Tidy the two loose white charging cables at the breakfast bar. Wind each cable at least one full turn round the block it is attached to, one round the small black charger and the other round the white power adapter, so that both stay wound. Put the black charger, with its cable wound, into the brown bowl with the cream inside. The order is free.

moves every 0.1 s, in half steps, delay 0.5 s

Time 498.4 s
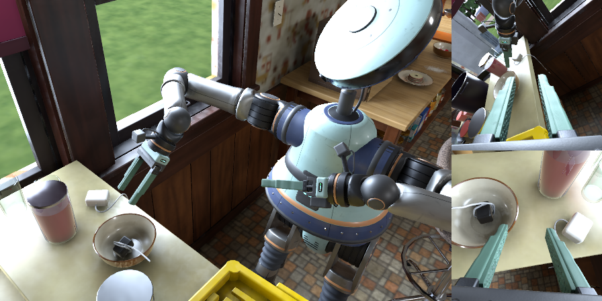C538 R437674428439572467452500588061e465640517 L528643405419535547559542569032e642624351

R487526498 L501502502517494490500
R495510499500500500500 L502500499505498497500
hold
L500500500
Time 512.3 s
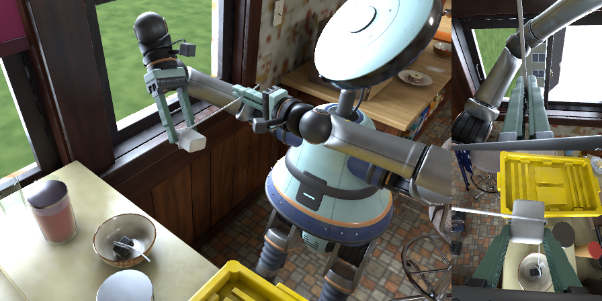C538 R481613406531575442431476432044e466619490 L510612445437511577499401514003e606605360

L501504506
R500496500 L500506504498500501500
R506490506497500499500 L499524498487504517500
R513482513 L497544488472508535500
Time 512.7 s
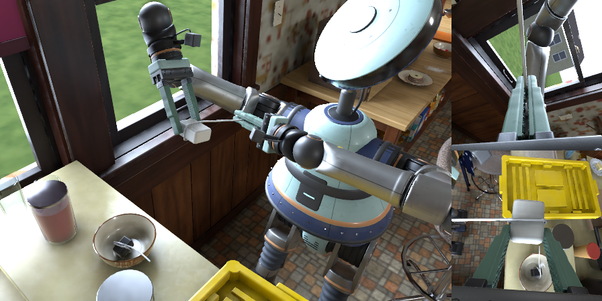C538 R484610407531575442432475431044e467617490 L510622444440515579519407532003e604612356

R520478523500498500500 L486558473456510556500
R526476531500496500500 L476566459446510574500
R529482537 L459560443438506581500
R530488536500496500500 L449548433437502582500
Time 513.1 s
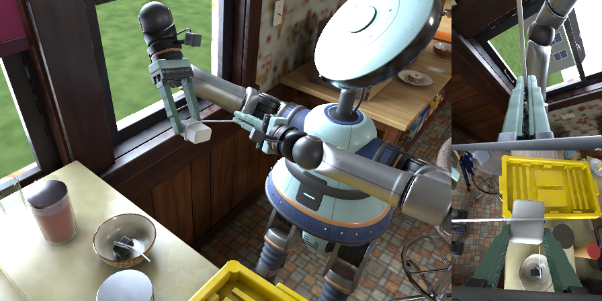C538 R484610408531575442432475431044e467617490 L510624444440515579525410536003e603613355

R529494534500494500500 L441530428436496580500
R530502527500492500500 L436514424435492578500
R528508523502492499500 L437496426432490577500e492534498
R524516521502492499500 L440480431430488574500e491522501
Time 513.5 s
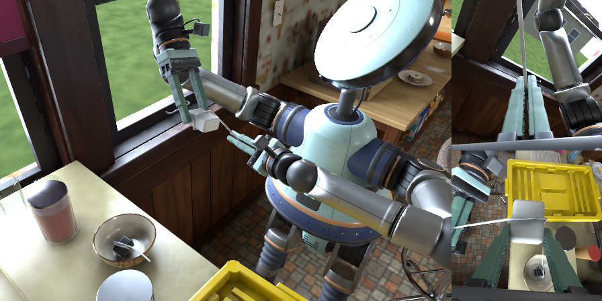C538 R488606412532575443433475430044e467616492 L506636437438514577559444558003e601625351

R520516518502492499500 L447462438426488572500
R516516516502494499500 L456446445425488570500
R514516515502494499500e497508518 L465430453424488568500
R511516514502494499500 L474420464420488566500
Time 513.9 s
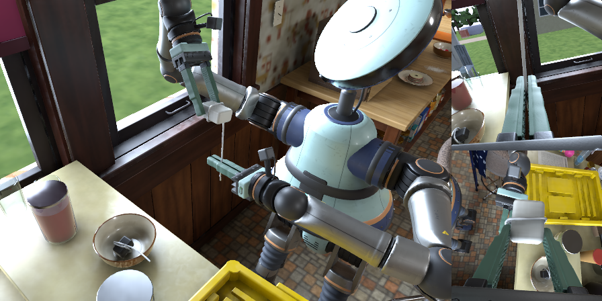C538 R495606419534576444436475427044e467617495 L494641421428510568569517570003e599640347

R507516512 L486410480419490564500
R505516509502496499500 L497404490418490562500
R502514508501496502500 L506410506416492559500
R501508506 L513420518414492555500
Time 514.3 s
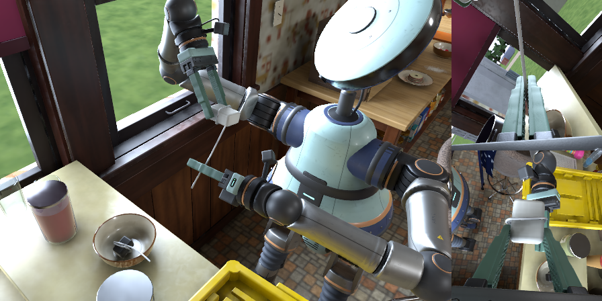C538 R499611422536576447440475424044e466619499 L483630408418503557532586541003e596643348

R499504505498498501500 L519436528413492554500e512444509
R496504505 L526444536411494553500e515446510
R493502504 L531456540413496549500e515452510
R492500502500500500500 L532464546415496548500
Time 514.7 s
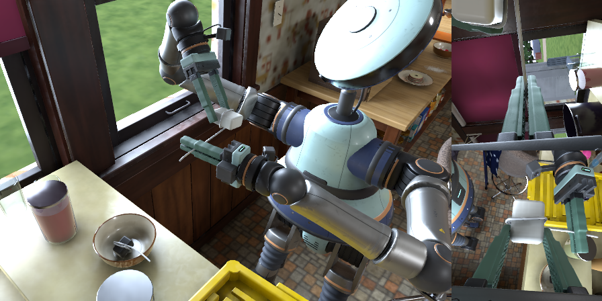C538 R500614424538577448442476422044e466621501 L482611406414498550487597482003e595636350

R490498503 L535476551414498546500
R490498503500502500500 L536488553415498545500
R492498502 L533498548419500543500
R497498502502502499500 L532504542424500540500
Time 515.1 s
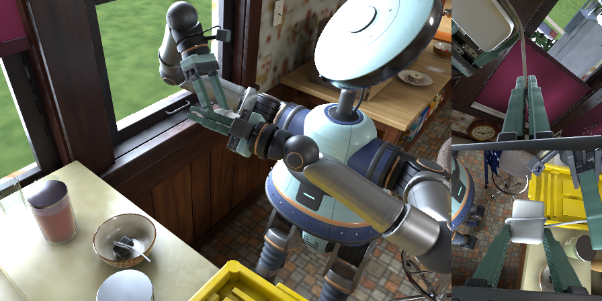C538 R500615425538576448443474422044e466622502 L486600412412497548461562432003e597627351

R499498503503500498500 L529510537428500540500
R502498503 L527512530433502540529e523468512
R504498500504502500500 L526512524440502536500e531462514
R508496498 L528514523447502532500e527474510
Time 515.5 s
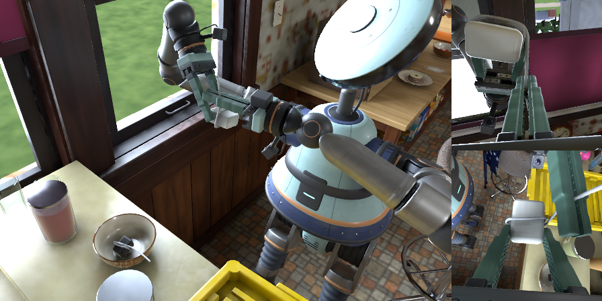C538 R498614426538576447443474422044e465622503 L493596422412497548452494412003e600618354

R504496491502502499500 L535510528456506528500e518490503
R498498480500504500500 L542502536468510524500e515498498
R494500474498506501500 L547494533481510518500e515506494
R494502474497506502500 L551490523490508515500e519512489
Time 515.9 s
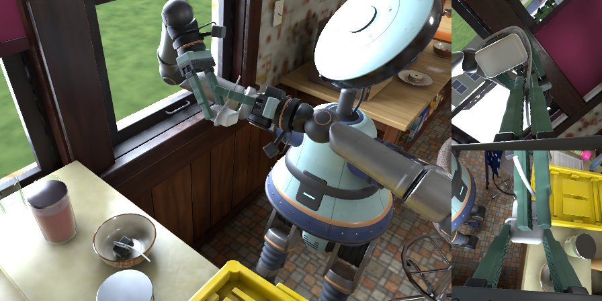C538 R498613427539576448443476422044e466622502 L499598430413497550463438431011e604613355

R484500484497504502500 L551488500498504513500
R474496495497504499500 L550486478502500511500
R473496505497504499500 L540488469502496508500
R480496509498504501500 L530492473
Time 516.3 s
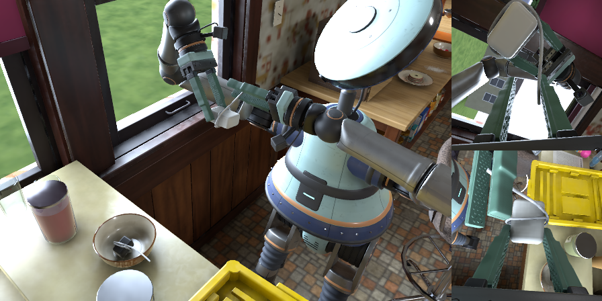C538 R498613424537577448441477423044e466621500 L507599436416495555475414454032e609609356

R488496507 L516498484501498502500
hold
hold
hold
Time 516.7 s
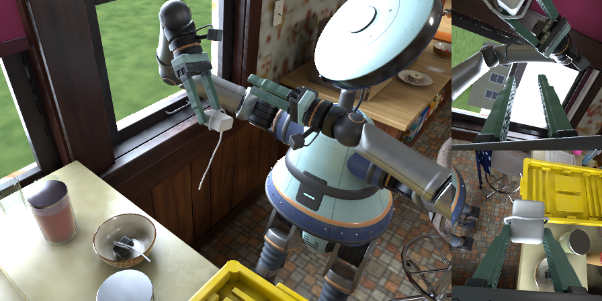C538 R494613421535576445438475425044e466621499 L518596435418488556483412456032e615613353

L500498500
hold
hold
hold
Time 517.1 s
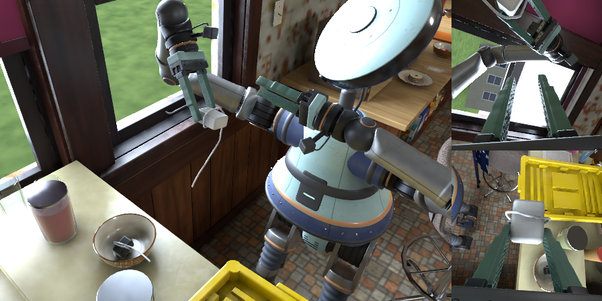C538 R492612422534576445437474426044e466621500 L521596432417487554485412456032e621616351

hold
hold
hold
hold
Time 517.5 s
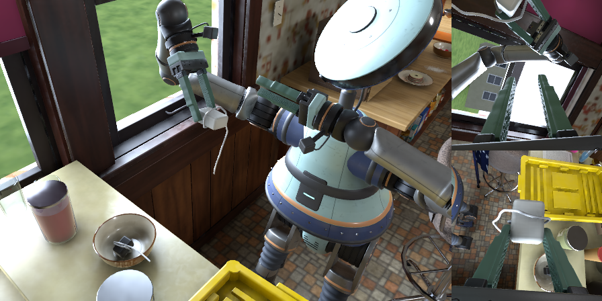C538 R492612422534576445437474426044e466621500 L521596432417487555485412456032e621615351

hold
hold
hold
hold
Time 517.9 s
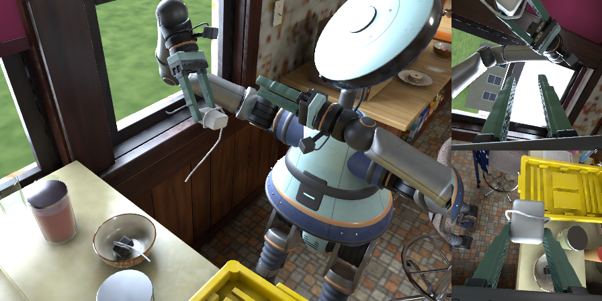C538 R492612422534576445437474426044e466621500 L521596432417487555485412456032e621615351

hold
hold
hold
hold
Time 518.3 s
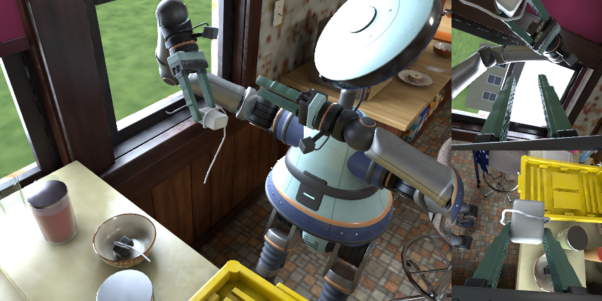C538 R492612422534576445437474426044e466621500 L521596432417487555485412456032e621615351

hold
hold
hold
hold
